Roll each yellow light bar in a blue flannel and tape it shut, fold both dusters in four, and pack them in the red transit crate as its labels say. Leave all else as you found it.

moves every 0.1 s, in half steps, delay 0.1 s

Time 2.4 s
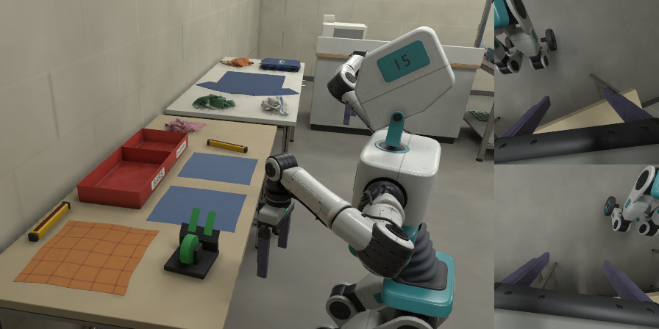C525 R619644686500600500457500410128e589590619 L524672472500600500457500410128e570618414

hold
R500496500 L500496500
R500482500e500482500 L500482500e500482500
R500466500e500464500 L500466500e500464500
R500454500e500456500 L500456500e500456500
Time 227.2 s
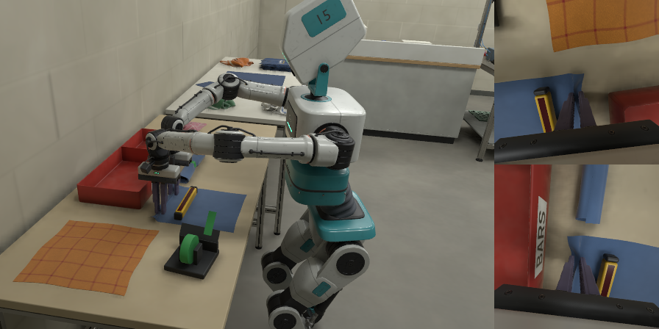C525 R440694596500600500599500485011e486604651 L434694561500600500401500516009e492610516

R506504500500500500497 L506504498
L506504498500500500497
R504504502502500500497 L504504498
hold
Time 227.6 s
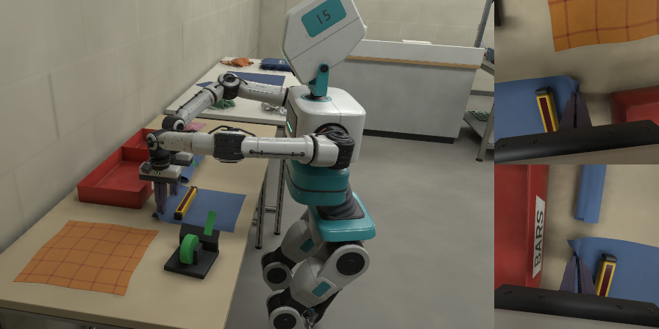C525 R441694595500600500599500485002e486604651 L435694561500600500401500516002e492610515

L502504498
hold
hold
R506484500503500510500 L506484496501500510500
R510466499503500522500 L512466495503500522500
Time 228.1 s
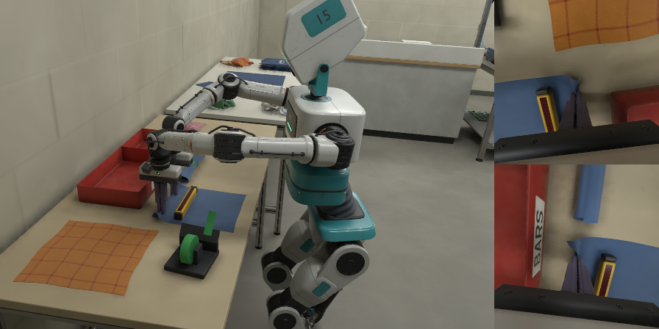C525 R441693595497600501599503485002e486602652 L436693561497600500401497516002e493608512

R514458499504500528500e515438517 L516460495504500528500
R518468499506502528500e516440507 L518466497504500528500
R520476499506502528500e516448499 L520474495504500528500
R522480497506500528500e518452493 L522480495506500528500
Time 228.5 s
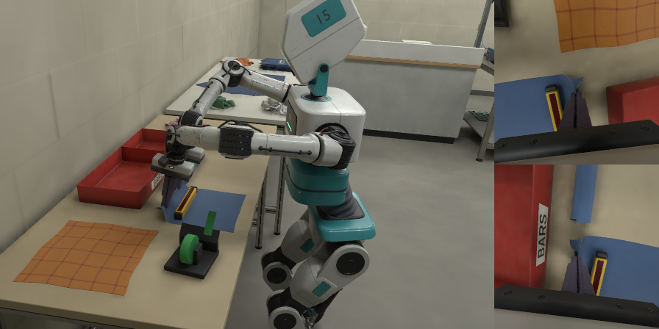C525 R445685595475597504595525484002e490589655 L440685560475597503404475516002e498599499

R524484497506500528500e517456485 L522484497506500528500
R524488499504500528500e517460479 L524488495504500528500
R522490499504500528500 L524492495504500528500
R522492499506500528500 L524494495504500528500
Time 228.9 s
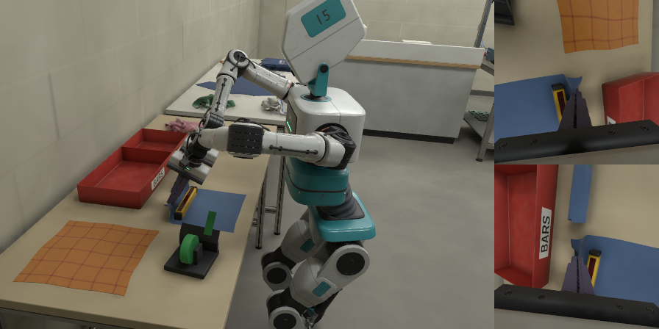C525 R450682594454589507588546486002e494580650 L445682559454589507412454514002e503596490

R522496497506502528500 L520496495504498528500
R520500499506502528500 L518500497504498528500e507512482
R518502499506500528500 L516502497504500528500e505518484
R516504499506500528500 L516502497504500528500e503526484
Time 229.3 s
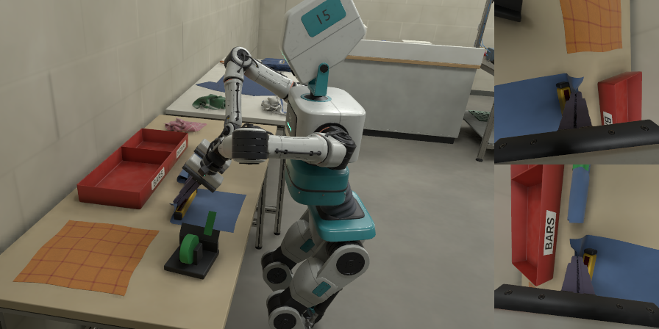C525 R455682593436576510575565488002e495578640 L449682559436577510424436512002e506599485

R514506499504502526500 L514506497504500528500e499536488
R514508499503502524500e495528452 L512506497504500526500
R514510499503500524500e488544465 L512508497503500524500
R514508499503500522500e484550473 L512508497503500522500
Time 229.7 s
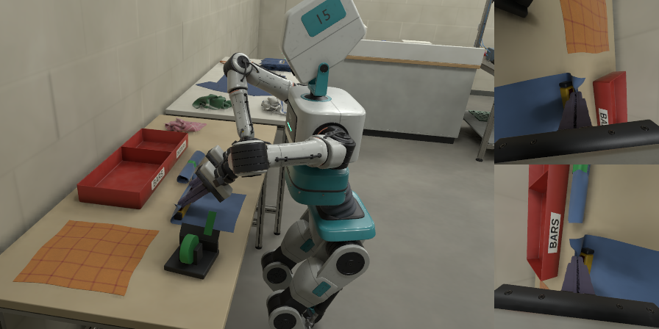C525 R458683593422562512561578490002e494584630 L453683558423562512438422510002e505607483

R514506497503500512500e487540487 L514504497503500514500
R516504497502500504500e492526496 L514502497
hold
L502500500
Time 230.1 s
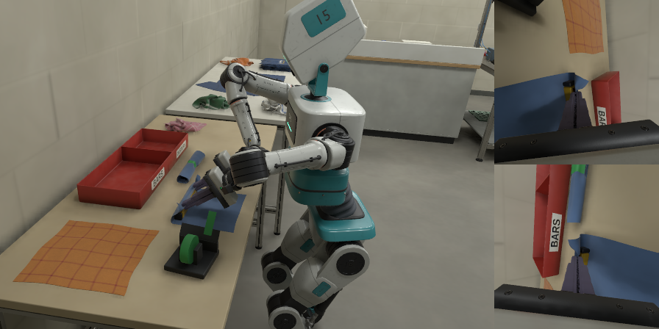C525 R461684592419557512557582491002e492590628 L455684558419557513443418509002e506611482

hold
hold
R502498500500502500507e496506504 L502498500500500500507
R504496500500502500513e493510510 L502498500500500500513
R504498500500500500500 L502498500
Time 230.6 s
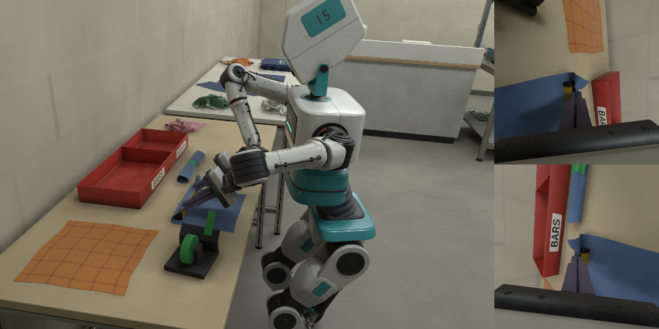C525 R461684592419558513557582491002e491591629 L456684558419557513443418509002e506610482

R502496500500500500520 L504496500500500500520
R502496500
R504496500500500500522 L504496500
R514496497 L514496497
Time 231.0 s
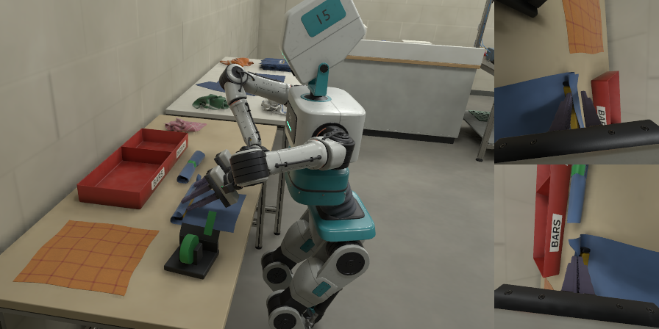C525 R462683592419558513557582491002e491591630 L456683558419557513443418509022e506610482

R526494496500500500525 L526494494498498500505
R530492496500500498500 L530492494498500498500
R526488496500500494507 L524488497500500494507
R514476497497500484500 L514476497497500484500
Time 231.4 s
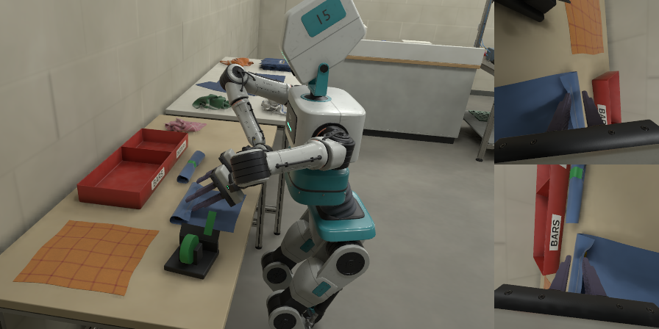C525 R467682592420559513558581491034e492590629 L461682557420558513442419510034e507609481

R504468500496500474504 L504468500494500474504
R492474502496500468500 L492474502494500468500e514432499
R482484503494500466500 L482486503496500464500e510440507
R474494504494500466500 L474496504496500464500
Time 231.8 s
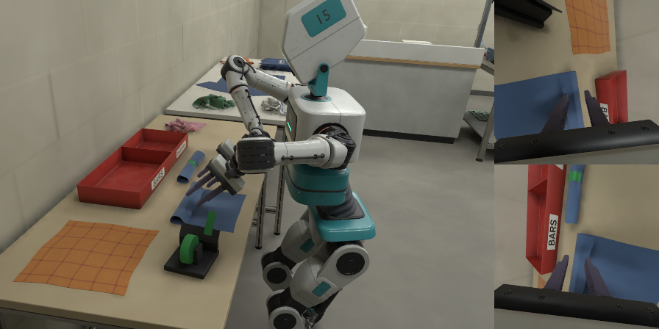C525 R467676592433574511573567489038e492583645 L461676557433574510427432512038e510596481

R468502504494500464504 L470502504494500464504
R466506504494500464500 L468504504494498464500
R466504504494500466500 L468504506494498464500
R468502504494500466500 L470504506496500464500
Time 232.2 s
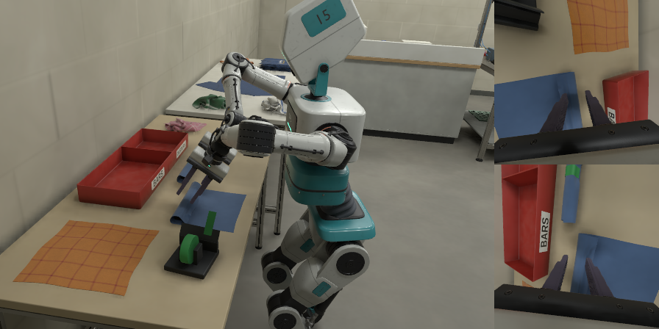C525 R461676592453588508587548486042e491585655 L455676558452588507413452514042e508591485

R468502506494498466504 L472504506496500464504
R468502506494498466500e493526510 L470504504494500466500
R468502506496500466500e490530497 L468502504494500466500
R468500504496500466500e487536487 L468500504494500466500
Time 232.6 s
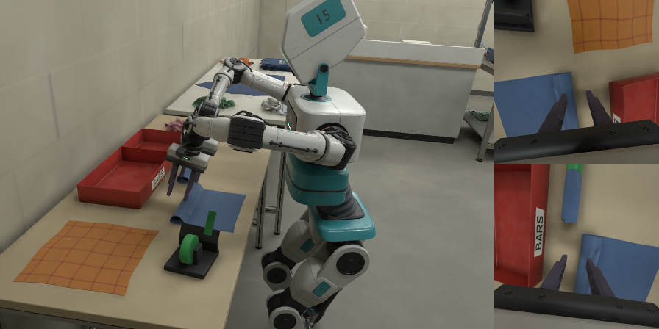C525 R453676594481598503597519484046e489593660 L447677559481598502403481515046e500594498

R470500504494500468500e489532481 L472500504496500468500
R482500503495500480500 L482498505499500480500
R496500500500498494503 L494498500500500494503
hold
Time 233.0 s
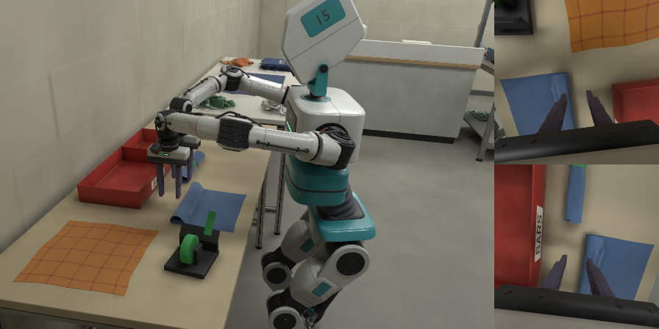C525 R448677594501600500599499484046e488597657 L443676560501600500401501516046e495598508

hold
R498500502
hold
hold
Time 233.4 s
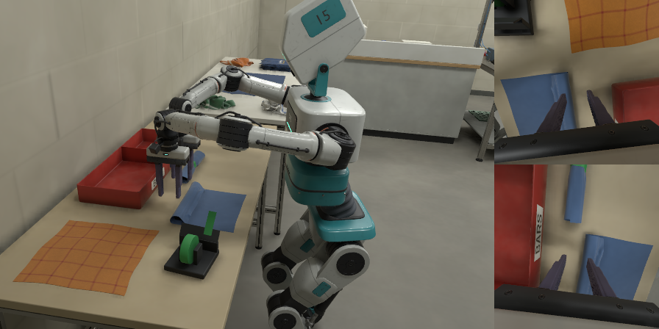C525 R448676594500600500599500485049e488597657 L443676560501600500401500516049e496598508

hold
R522516497 L520516497
R542532493500500500497 L542532493500500500497e508498471
R544536493 L544536493e508498473
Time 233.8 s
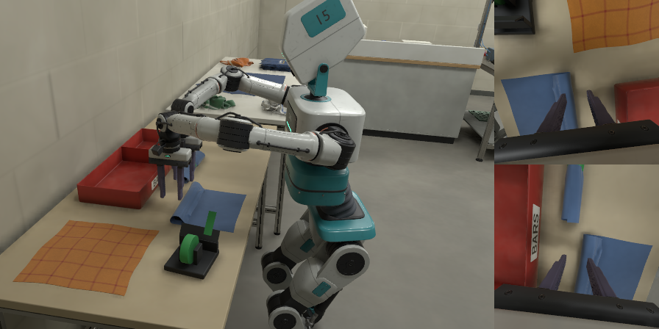C525 R453680594500600500599500485049e488598658 L447680559500600500401500516049e497598504

R536532494 L536532494500500500500
R522532497 L524532497
R510530497 L512530499
R504530500 L504530500
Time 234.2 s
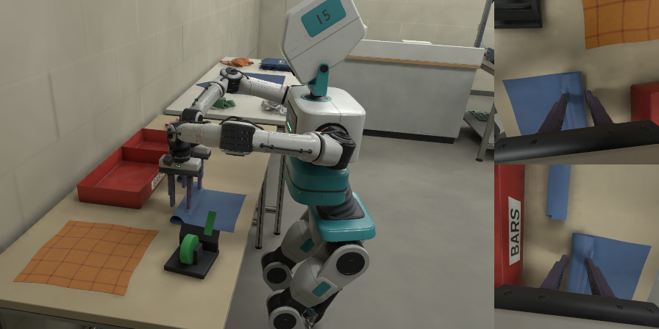C525 R458686593500600500599500485046e487599659 L453686558500600500401500516046e497599501

R502528500 L500528500
R500516500 L500518500
hold
hold
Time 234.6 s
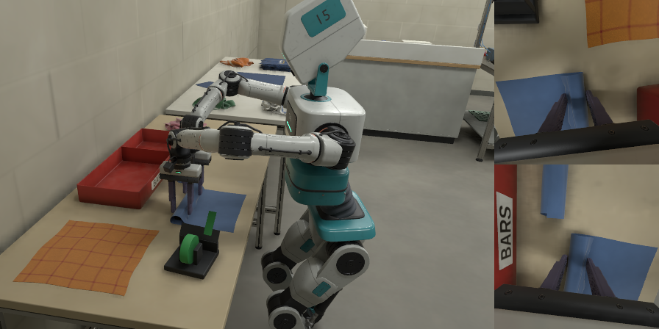C525 R458691593500600500599500485046e487602659 L453691558500600500401500516046e497602501

R500500500500500500497 L500498500500500500497
hold
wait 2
R500500500500500500497 L500500500500500500497
hold
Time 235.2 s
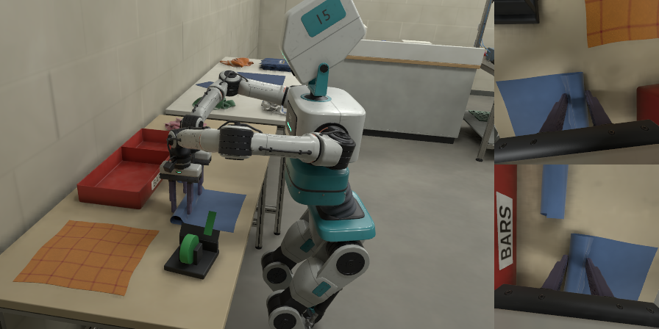C525 R458691593500600500599500485040e487602659 L453691558500600500401500516040e497602501

R500500500500500500497 L500500500500500500497
hold
R500500500500500500497 L500500500500500500497
hold
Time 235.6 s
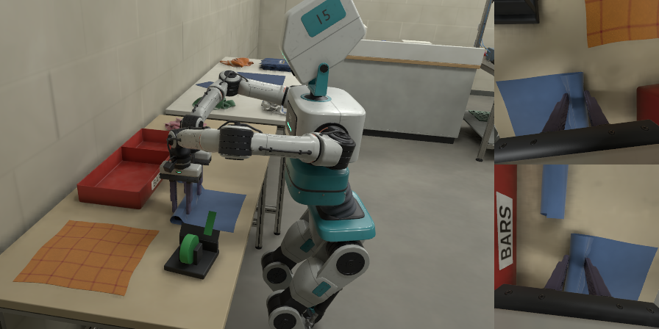C525 R458691593500600500599500485034e487602659 L453691558500600500401500516034e497602501

R500500500500500500497 L500500500500500500497
hold
R500500500500500500497 L500502500500500500497
hold
R500502500500500502497 L500502500500500502497
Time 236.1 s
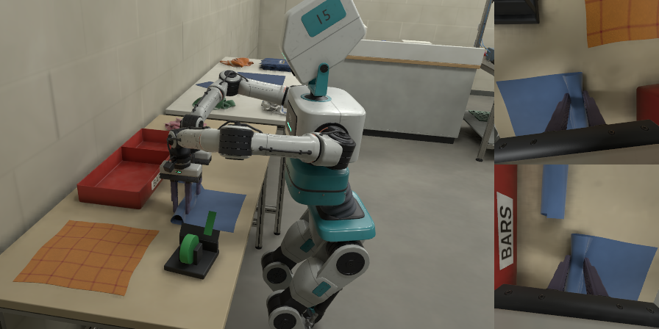C525 R458690593500600500599500485031e487602659 L453691558500600500401500516031e497602501

R498500500501500514500 L498500498501500514500
R498498500503500524500e506470502 L496498498504500526500
R498498500504500528500 L496498500506500530500
R498498500504500530500 L496498500506500530500e518478473
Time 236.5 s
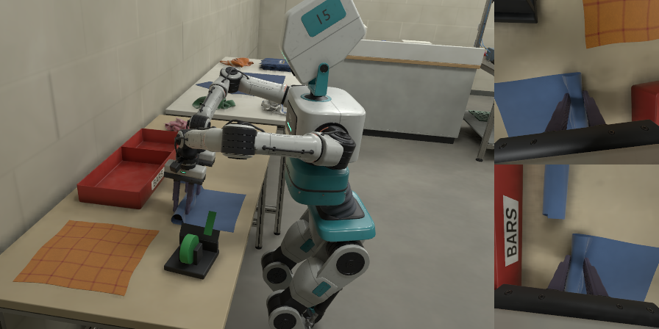C525 R458690593485599502598515485031e488597659 L452690558484599503403484516031e500599496

R496498500506500530500 L496498500504500530500
R496498502506500530500 L498498500504500530500
R496498500506500530500 L498498498506500528500
R498498500506500530500 L498498500506500528500
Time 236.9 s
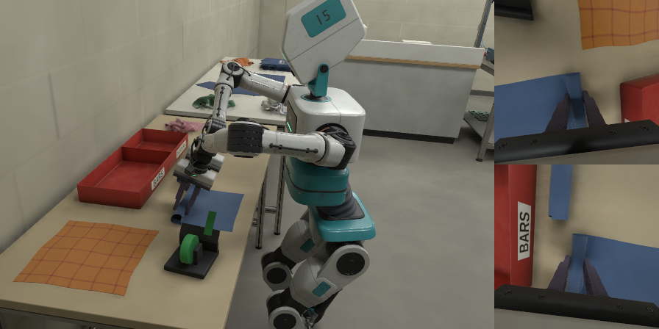C525 R457690593462592506591538486031e489593655 L452690558462592506409462515031e503596491

R498498502506500530500e502484468 L496498500504500530500
R496498502504500528500 L496498500504500530500
R496500500504500528500 L496500500504500530500
R498498500506502528503 L498498500504500528503
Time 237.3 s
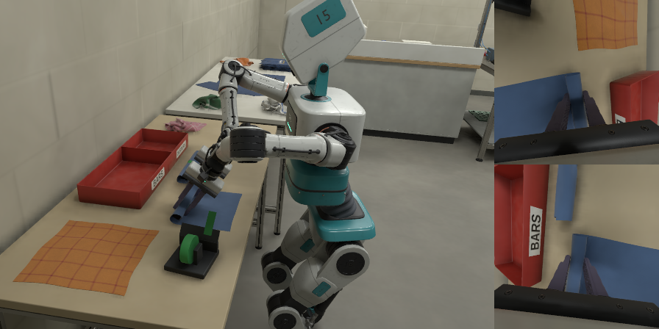C525 R457689593443581509580558487031e489591648 L451689558442581509420442513031e504599487

R500498500503502518500 L500498500503500518500
R502500500500500504506 L500500500500500504507
R506500502499500488500 L506498500497500488500
R512498499497500476504 L512498499497500476503e501464512
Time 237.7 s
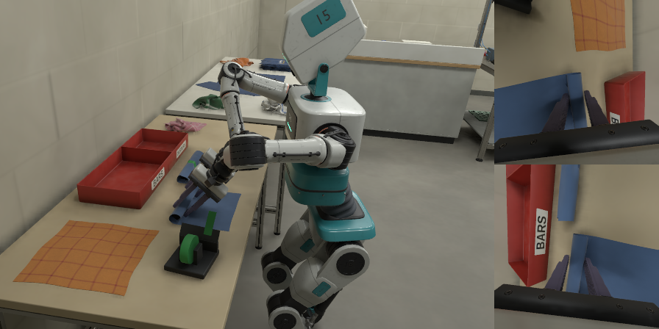C525 R457689593439579510578562488037e489591646 L452689558439579509422439512038e504600487

R516496497494500472500 L514496497496500472500
R518494497494500470504 L516494497494500470504
R518494497496500468500 L518494497494500468500
R518494497496500468504 L518494499494500468504
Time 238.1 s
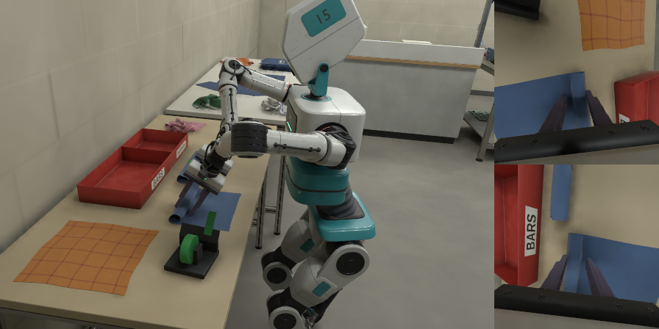C525 R461688593458591507590542486045e489590654 L455688558458591506410458514044e504593490

R520496497494500468500e501504524 L520496497496500468500
R520498497494500468503 L520496497496500468503
R520498495494500470500 L520498497496500470500
R518498495496500474500 L520500499496500474500
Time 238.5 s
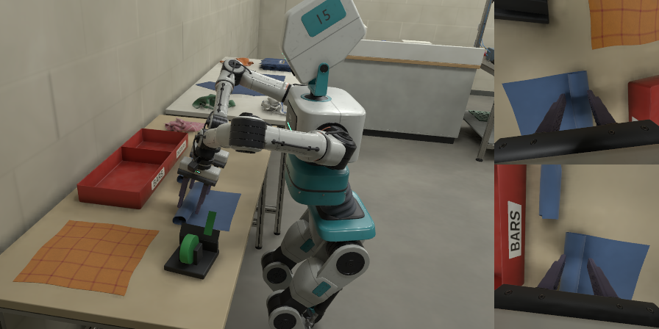C525 R466687592481598503597519484052e489593659 L460687557481598503403481515051e503593492

R510498499497500484500 L514500499497500484500
R504500500
hold
hold
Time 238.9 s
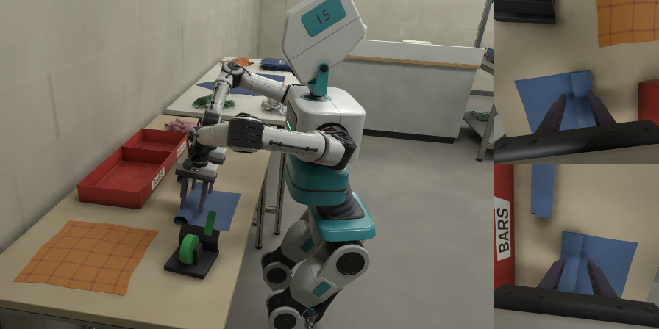C525 R467687591488599501598512484052e489594660 L461687557488599502402488516051e502593493

R494492500500500498500 L492492500500500498503
R486484503500500496509 L486484501500500494509
R478486505499500490500 L478486503497500488500e489500523
R474496504497500484510 L474496504497500484510e482506535
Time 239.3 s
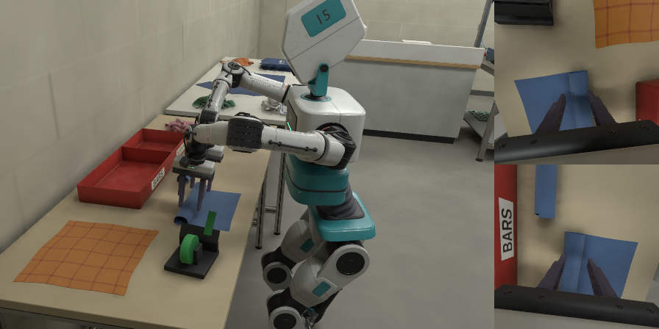C525 R464684592492600501598508484052e489595660 L459684557493600501402493516051e501593496

R480510503497500486500 L478508505497500486500
R488520503500500492500 L488520503500500492500
R494526500 L496526500
R498528500 L498528498500500500500
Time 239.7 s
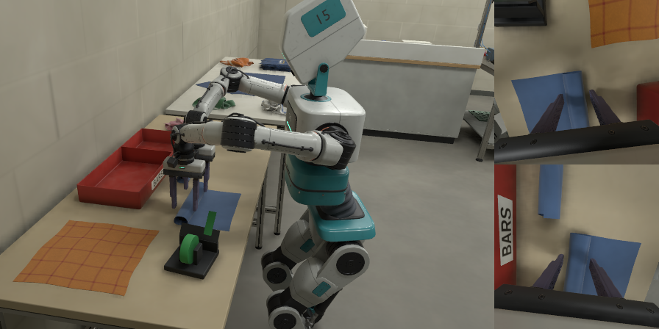C525 R461688592500600500599500484062e487600660 L456688558500600500401500516061e498597501

R500518500500500500500 L500518500
hold
hold
R500500500500500500497 L500500500500500500497
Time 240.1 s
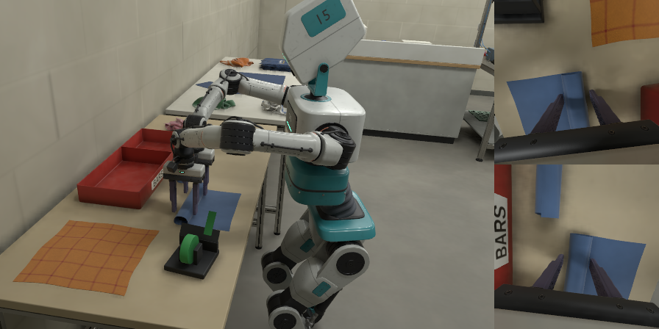C525 R461690592500600500599500484062e487601659 L456690558500600500401500516061e498598501

R500500500
L500500500
R500500500500500500497 L500500500500500500497
R500500500500500500497
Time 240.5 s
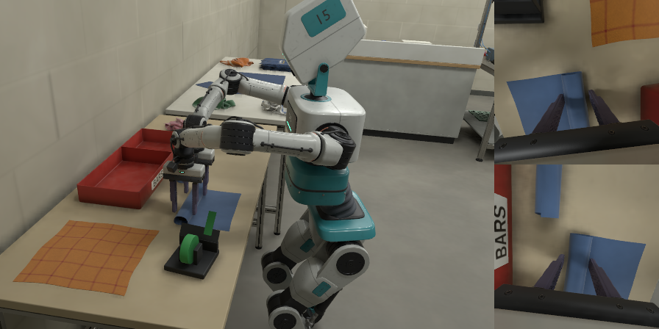C525 R461690592500600500599500484057e487601659 L455690558500600500401500516056e498598501

R500500500500500500497 L500500500500500500497
R500500500500500500497
R500500500500500500497 L500500500500500500497
R500500500500500500497
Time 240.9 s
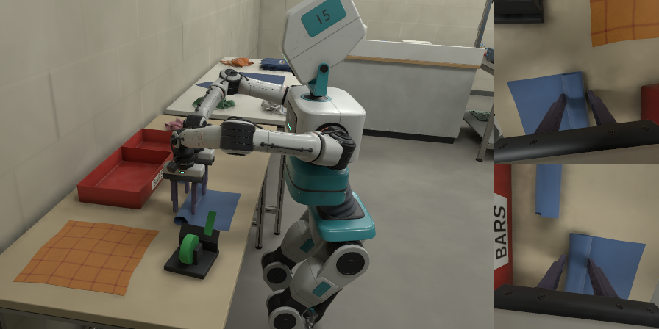C525 R461690592500600500599500484051e487601659 L455690558500600500401500516050e498598501

R500500500500500500497 L500500500500500500497
R500500500500500500497
R500500500500500500497 L500500500500500500497
R500500500500500500497
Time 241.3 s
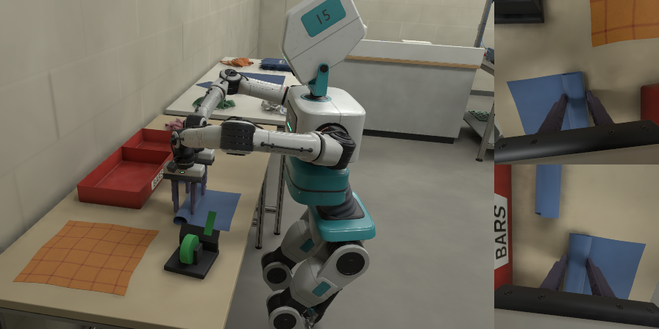C525 R461690592500600500599500484045e487601659 L455690558500600500401500516044e498598501

R500500500500500500497 L500500500500500500497
R500500500500500500497
R500500500500500500497 L500500500500500500497
R500500500500500500497
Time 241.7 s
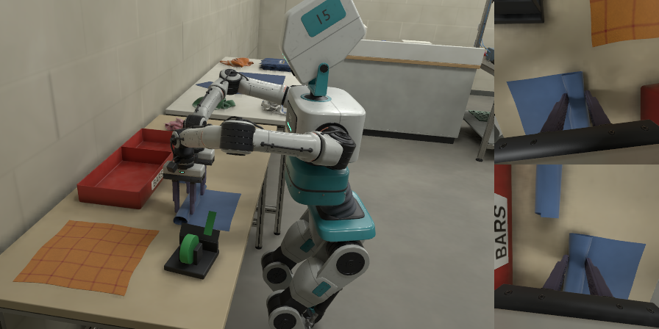C525 R461690592500600500599500484039e487601659 L455690558500600500401500516038e498598501

R500500500500500500497 L500500500500500500497
R500500500500500500497
R500500500500500500497 L500500500500500500497
R500500500500500500497
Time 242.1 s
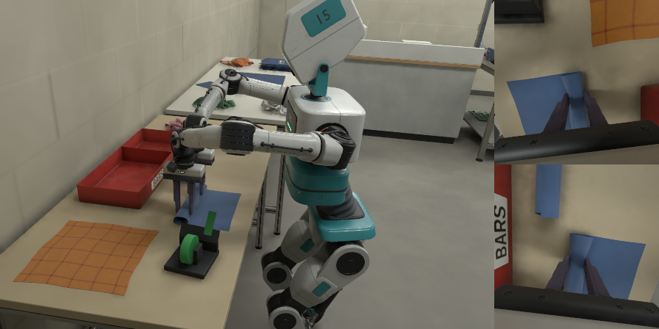C525 R461690592500600500599500484033e487601659 L455690558500600500401500516032e498598501

R500500500500500500497 L500500500500500500497
R500500500500500500497
L500500500500500500497
R500500500500500500497
hold
R500500500500500502500 L500500498500500502500
R498498500501500514500e504480500 L496500498501500514500
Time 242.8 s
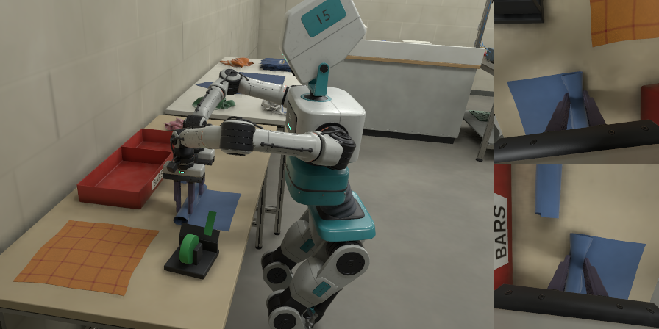C525 R461690592500600500599500484031e487601659 L455690558500600500401500516031e498598501

R494496500503500524500 L494498500503500524500
R494496500506500528500 L494496500504500530500
R492496500506500530500 L492498500506500530500
R492496502504500530500 L492496500506500530500e515480481
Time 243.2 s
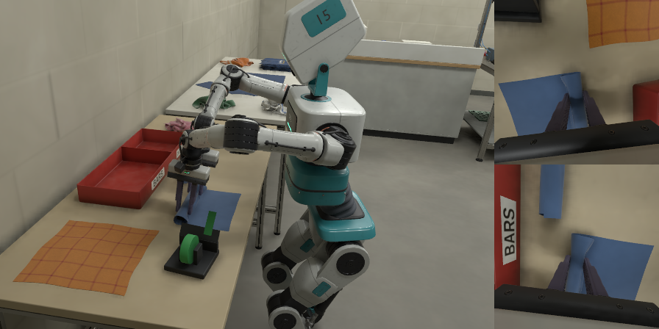C525 R460690592482598503597518484031e488595658 L454690558481598502403481516031e501594495

R494498502504500530500 L494496500504500530500
R494498502506500530500 L494496500504500530500
R494498502506500530500 L494498500506500528500
R492498502506500530500e504484466 L492498500506500530500
